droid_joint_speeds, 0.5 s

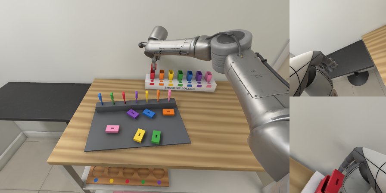R joints 89 48 -95 63 71 -56 67, 877 -330 947, 0 -1 -100, 92 -38 0, 34, tips 13 16 134, 15 83 135, 7 49 67, -11 47 60. L joints 61 89 -31 129 82 -85 57, 561 353 1128, 0 0 -100, -100 0 0, 104, tips 9 10 133, 25 -112 135, 7 -113 135, -11 -113 131. Torso joints 639. Base. Head -18 39. Camera 137 -26 1348, 73 -24 -63, -31 -95 0

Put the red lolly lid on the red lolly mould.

[0.00, 0.00, 0.00, 0.00, 0.00, 0.00, 0.01, 0.82, -0.002, 0.000, 0.000, 0.000, 0.000, 0.000, 0.000, 0.000, 0.000, 0.000, 0.000, 0.000, 0.00, 0.00, 0.00, 0.00, 0.00, 0.00, 0.00, 0.00, 0.000, 0.000, 0.000, 0.000, 0.000, 0.000, 0.000, 0.000, 0.000, 0.000, 0.000, 0.000, 0.000, 0.000, 0.000, 0.000, 0.00, 0.00]
